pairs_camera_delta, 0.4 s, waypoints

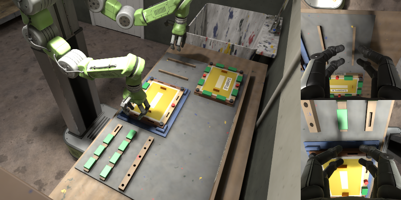R -65 55 954, -1 69 72, -90 -33 30, 38, tips 18 -27 146, 18 27 146, -18 27 146, -18 -27 146. L 158 -306 1238, 0 69 72, 45 -65 61, 30, tips 18 23 146, 18 -23 146, -18 -23 147, -18 23 147. Base. Camera 813, 0 -69 -72

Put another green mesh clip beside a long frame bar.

R: position x=-15 y=+61 z=-44 rotation rx=+0.1 ry=+0.4 rz=+0.3 grip=+1 thumb thumb_x=+0 thumb_y=+0 thumb_z=+0 index index_x=+0 index_y=+0 index_z=+0 middle middle_x=+0 middle_y=+0 middle_z=+0 ring ring_x=+0 ring_y=+0 ring_z=+0 | L: position x=+0 y=+0 z=+0 grip=+1 thumb thumb_x=+0 thumb_y=+1 thumb_z=+0 index index_x=+0 index_y=-1 index_z=+0 middle middle_x=+0 middle_y=+0 middle_z=+0 ring ring_x=+0 ring_y=+0 ring_z=+0 | base forward=+0 left=+0 turn_left=+0.0
